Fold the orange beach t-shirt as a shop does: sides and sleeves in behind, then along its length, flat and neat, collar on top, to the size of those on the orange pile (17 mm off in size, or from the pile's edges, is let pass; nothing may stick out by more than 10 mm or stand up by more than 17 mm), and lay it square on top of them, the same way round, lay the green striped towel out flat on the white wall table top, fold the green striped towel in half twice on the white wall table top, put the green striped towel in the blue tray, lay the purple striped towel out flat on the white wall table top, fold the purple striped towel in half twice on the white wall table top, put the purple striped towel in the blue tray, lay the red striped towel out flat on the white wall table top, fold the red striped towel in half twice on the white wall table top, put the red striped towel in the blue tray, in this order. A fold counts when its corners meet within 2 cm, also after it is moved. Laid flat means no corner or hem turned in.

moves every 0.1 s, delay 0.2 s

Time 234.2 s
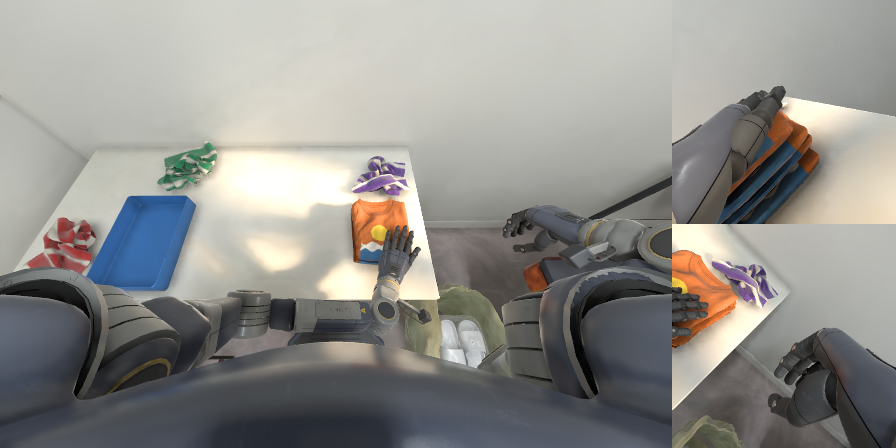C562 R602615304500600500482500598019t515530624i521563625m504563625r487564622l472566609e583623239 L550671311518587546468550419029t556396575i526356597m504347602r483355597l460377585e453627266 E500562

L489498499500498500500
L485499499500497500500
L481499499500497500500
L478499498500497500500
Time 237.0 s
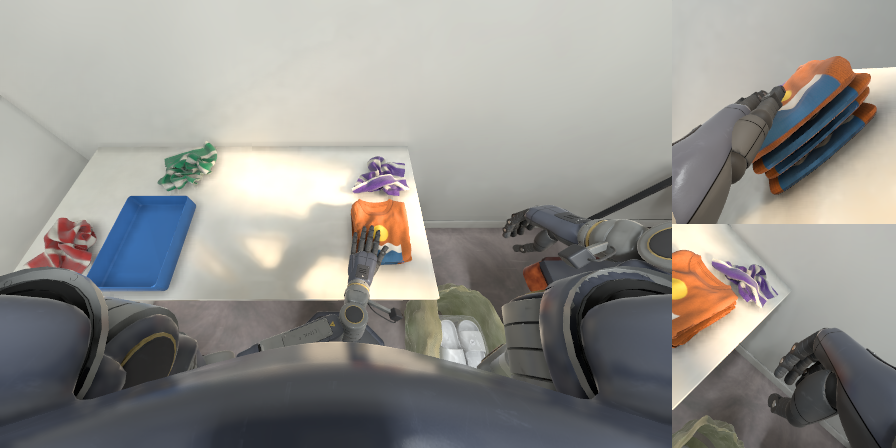C562 R602616304500600500482500598019t515530624i521563625m504563625r487564622l472566609e583623239 L527671311512587548479550416030t556396575i526356597m504347602r483355597l460377585e442628235 E500562

L494485500e499497489
L490486500
L487486500
L484487500
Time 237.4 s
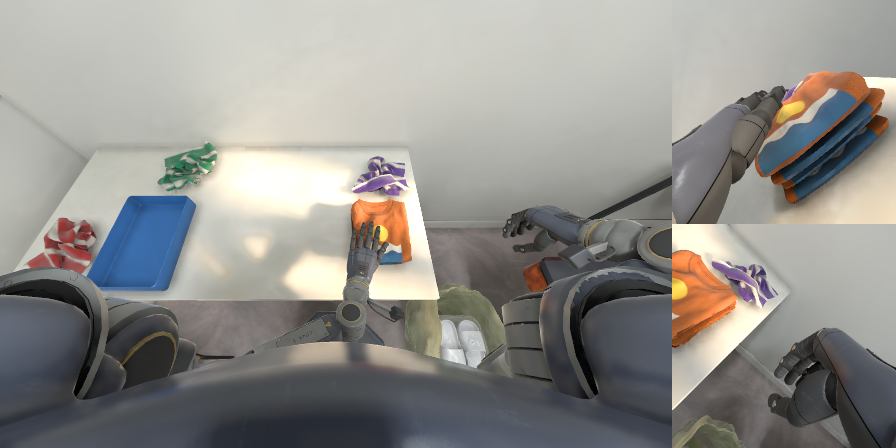C562 R602616304500600500482500598019t515530624i521563625m504563625r487564622l472566609e583623239 L525664311512587548479549416030t556396575i526356597m504347602r483355597l460377585e441627231 E500562

L480488500
L477490500
L476491500
L475493501
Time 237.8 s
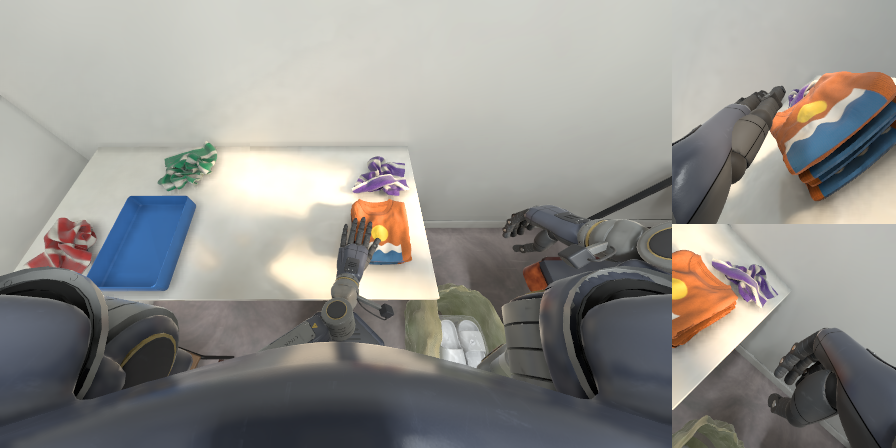C562 R602616304500600500482500598019t515530624i521563625m504563625r487564622l472566609e583623239 L517659312512587548479550416030t556396575i526356597m504347602r483355597l460377585e440624222 E500562

L476495501
L481496501
L486497500
L492499500
